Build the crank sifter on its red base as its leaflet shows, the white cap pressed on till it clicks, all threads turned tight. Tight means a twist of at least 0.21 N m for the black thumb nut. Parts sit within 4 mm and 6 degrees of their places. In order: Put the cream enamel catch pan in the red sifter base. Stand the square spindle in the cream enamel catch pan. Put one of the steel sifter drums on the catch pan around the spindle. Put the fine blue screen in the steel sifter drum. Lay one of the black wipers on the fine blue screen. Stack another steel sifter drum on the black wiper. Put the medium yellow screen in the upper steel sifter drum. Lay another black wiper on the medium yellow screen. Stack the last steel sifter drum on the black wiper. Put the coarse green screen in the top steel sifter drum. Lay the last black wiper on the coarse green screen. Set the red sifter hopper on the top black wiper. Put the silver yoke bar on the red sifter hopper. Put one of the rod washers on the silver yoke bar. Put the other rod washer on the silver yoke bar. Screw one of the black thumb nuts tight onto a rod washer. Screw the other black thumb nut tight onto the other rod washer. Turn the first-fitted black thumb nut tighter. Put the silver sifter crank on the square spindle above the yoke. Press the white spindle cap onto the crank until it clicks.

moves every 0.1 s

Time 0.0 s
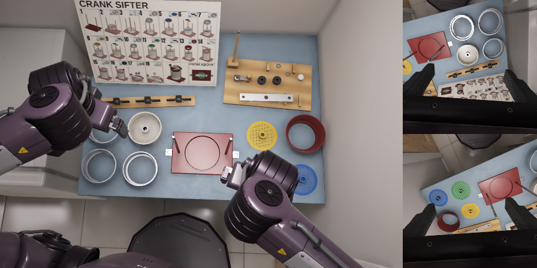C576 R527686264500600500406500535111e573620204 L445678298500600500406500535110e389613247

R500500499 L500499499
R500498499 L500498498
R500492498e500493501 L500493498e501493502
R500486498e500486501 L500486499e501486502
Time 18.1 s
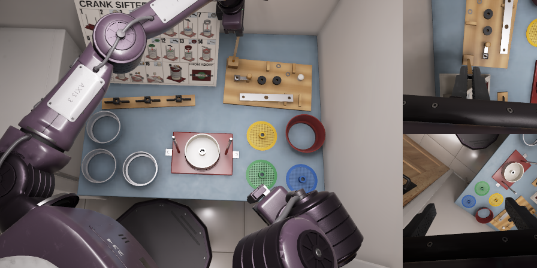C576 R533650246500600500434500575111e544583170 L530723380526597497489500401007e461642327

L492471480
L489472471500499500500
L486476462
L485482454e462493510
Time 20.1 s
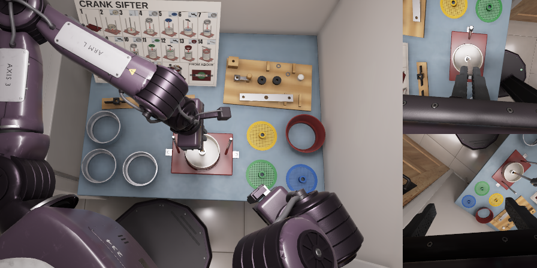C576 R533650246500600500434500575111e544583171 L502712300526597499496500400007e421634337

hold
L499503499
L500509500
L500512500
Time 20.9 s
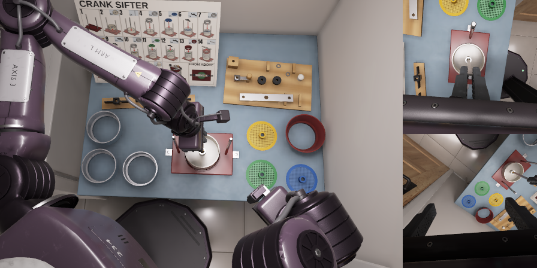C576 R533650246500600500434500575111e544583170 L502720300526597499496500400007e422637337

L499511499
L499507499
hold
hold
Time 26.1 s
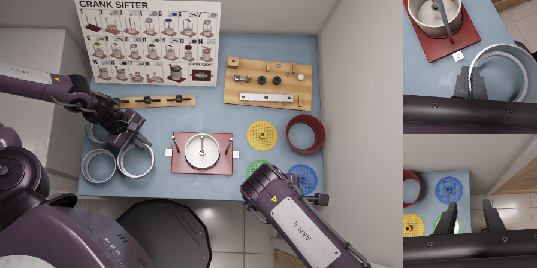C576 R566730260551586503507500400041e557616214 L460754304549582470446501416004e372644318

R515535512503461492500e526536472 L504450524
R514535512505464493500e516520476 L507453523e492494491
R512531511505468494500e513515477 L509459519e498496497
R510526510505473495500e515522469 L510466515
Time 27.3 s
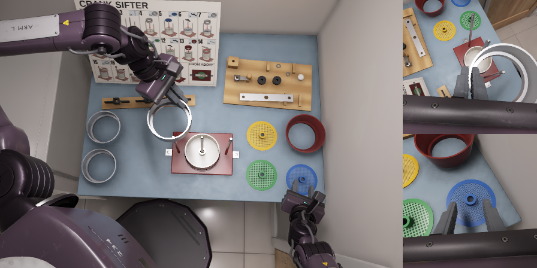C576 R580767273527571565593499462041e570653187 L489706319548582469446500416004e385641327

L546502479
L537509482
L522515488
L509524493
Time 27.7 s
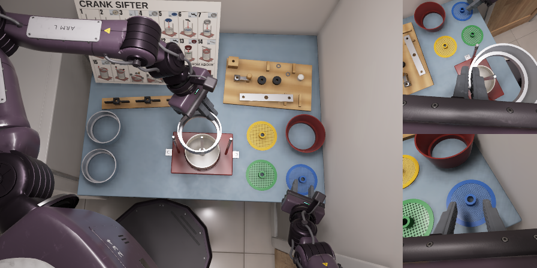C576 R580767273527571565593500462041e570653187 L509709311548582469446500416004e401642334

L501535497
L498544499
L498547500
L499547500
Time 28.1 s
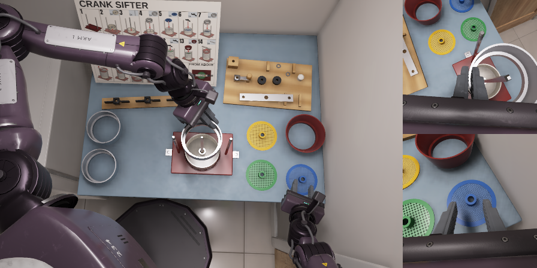C576 R579766273527571565592500462041e570653187 L509728311548582469446500416004e404648335

L499545499
L498537499
L498526499
L498514499
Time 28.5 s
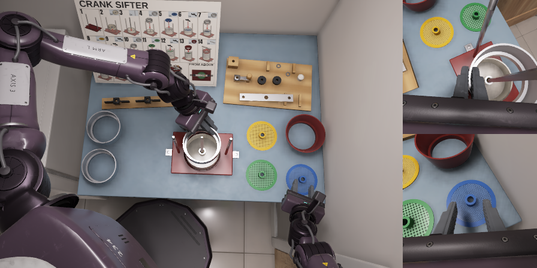C576 R580767273527571565592500462041e570653187 L509745311548582469446500416004e408654335

L499504499
hold
hold
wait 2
R499499498
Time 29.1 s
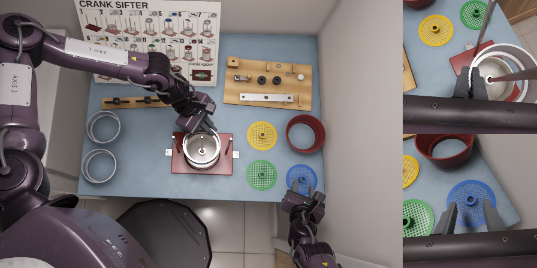C576 R580767273527571565592500462041e570653187 L509746311548582469446500416004e408655335

hold
hold
hold
L500506498
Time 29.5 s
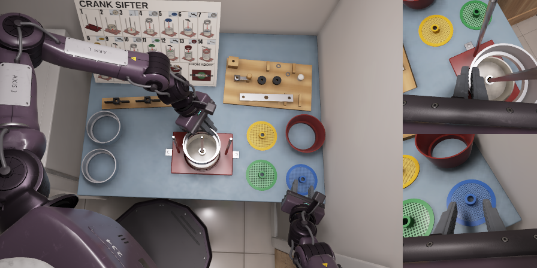C576 R579767273527571565592500462041e570653187 L509746311548582469446500416004e408655335

L501513498501500500500e509505501
L501517498501500499500e510505501
L500518498
L499516499
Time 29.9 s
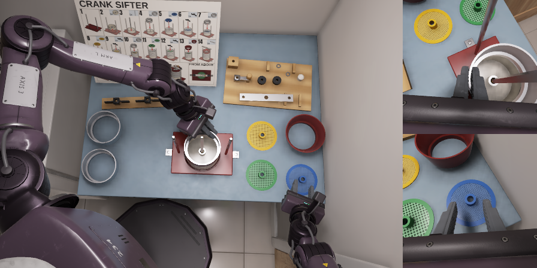C576 R580767273527571565592500462041e570653187 L510754310549582470446501416004e411657335

L499512499
L498510499
L499508499
L499504499
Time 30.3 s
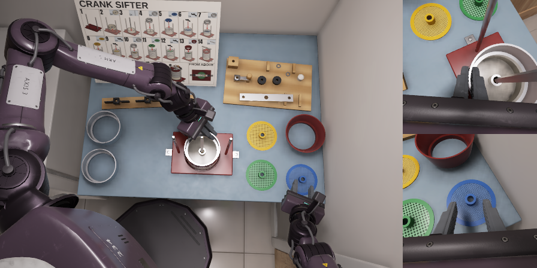C576 R580766273527571565592500462041e570653187 L510759311549582470446501416004e412659334

hold
hold
R501505502e498510501 L499499499500500500514
R503510507e497518501
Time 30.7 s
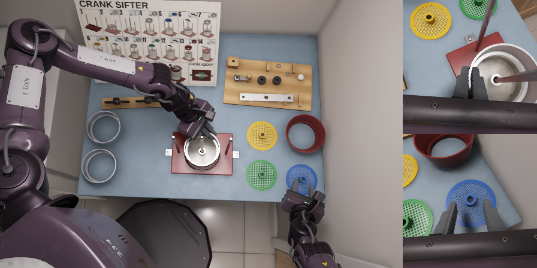C576 R580768274527571565592500462041e569654186 L510759311549582470446501416004e412659334

R505514512e495522504 L500500499
R505515514501500500500e493523507
R504511510e494518506 L500499499
R502506506500500500460e496512503
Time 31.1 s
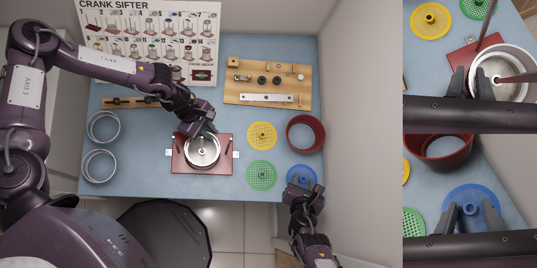C576 R582774279527571566592500462041e567663188 L510759311549582470446501416018e412660334

hold
hold
hold
hold
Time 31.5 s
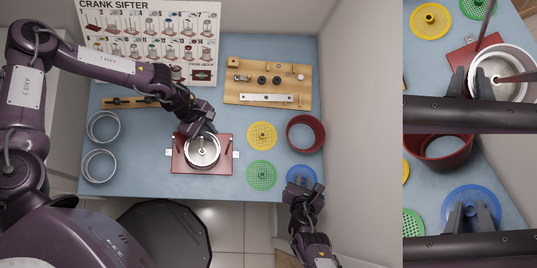C576 R582774280527571565592500462021e567664188 L510759310549582470446501416018e412660334

hold
L499499499
L496493501
L491486504
L486479509501497500500
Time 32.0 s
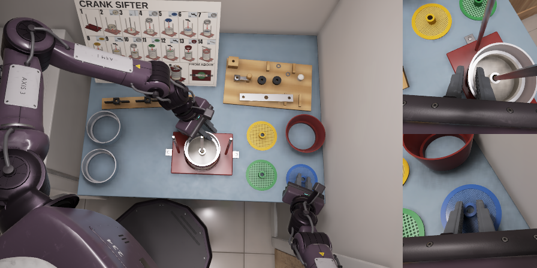C576 R583774280527571565592500462020e567664188 L508756312549582470446501416018e410658334

L482474516501492501518
L476477528500482502500
R499498499 L471484539500473502500
R499492499e501499495 L464493540501466503500
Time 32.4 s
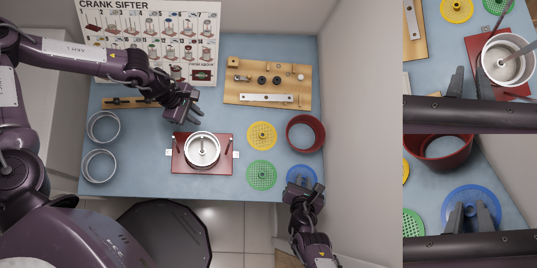C576 R582774280527571565592500462020e567664188 L498747324553583484470501405018e395652331

R498483499e502498486 L459499536501461503500
R493469498e504493476 L456502528500459503500
R487456496500499500500 L456504522499459503500
R481449496501498500500 L455506516499459503500
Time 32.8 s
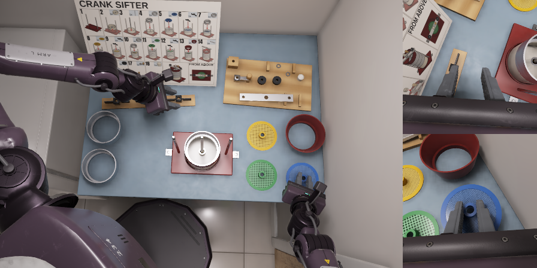C576 R580764280527571565592500462020e569659178 L481747337550586513524500403036e381647324

R476448497500498500500 L454507512499460503500
R472448497500498500500 L452508508498460503500
R468449497500498500500 L451509505497459503500
R465452497500498500500e501480491 L448510502497459502500
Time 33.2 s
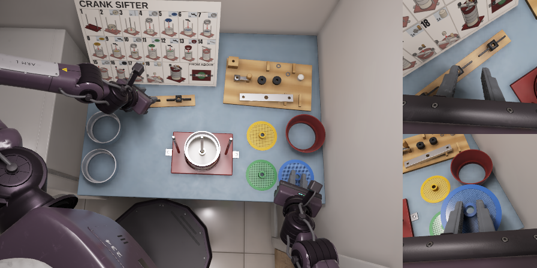C576 R567738278525570567594500465020e570649169 L458751343526589537581500442036e375644321

R462455497e502480497 L446511498497461501500
R459457498500499501500 L445513496497464501500
R456460498500498501500 L450514494498470501500
R452466499 L464513495498480501500
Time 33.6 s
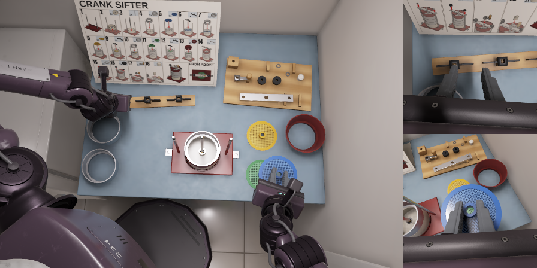C576 R549719277523570567595500468020e571642168 L434757341503591542600500493036e373642318

R449471501499499500500 L480510498499489500500
R446479503499499500500e499488553 L492505499
R445486505500499500500e495491565
R446496507
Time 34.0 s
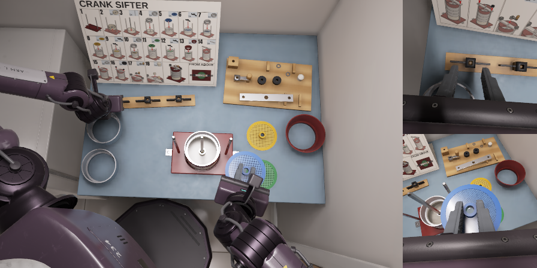C576 R526709279521570568595500470020e570638189 L429760341499591541600500502036e372642318

R451505508
R466508508500500500500
R482508506
R493505502
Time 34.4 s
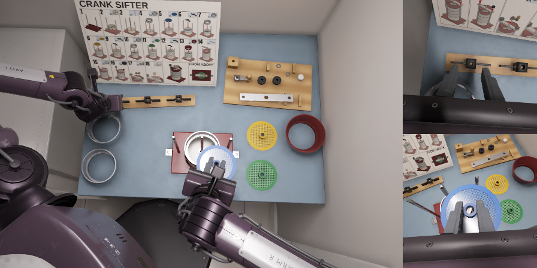C576 R511712283521571568595500470020e563641211 L429760342499591541600500502036e372642318

hold
hold
hold
R496499506
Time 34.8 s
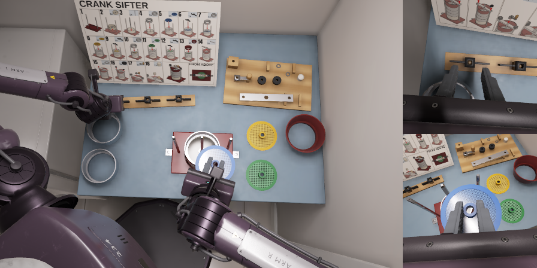C576 R510713283521571568595501470020e563641211 L429760341499591541600500502036e372642318

R492499515
R488499525
R485499532
R485500531
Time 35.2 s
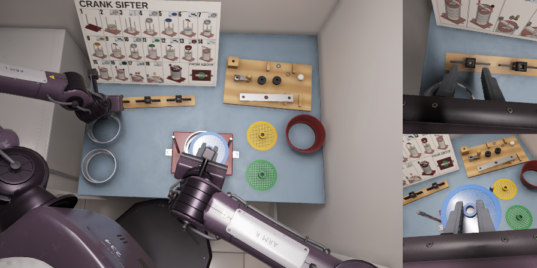C576 R506713293521571567595500470020e558643221 L429760341499591541600500502036e372642318

R487502525500499499500
R492507513 L500499498
R498512503
R500516499e499504501
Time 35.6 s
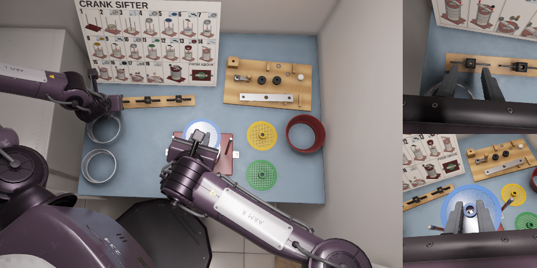C576 R502716303522571567595499470020e553645226 L429760341499591541600500502036e372642318

R500521497
R500531498
R500541499
R499546499
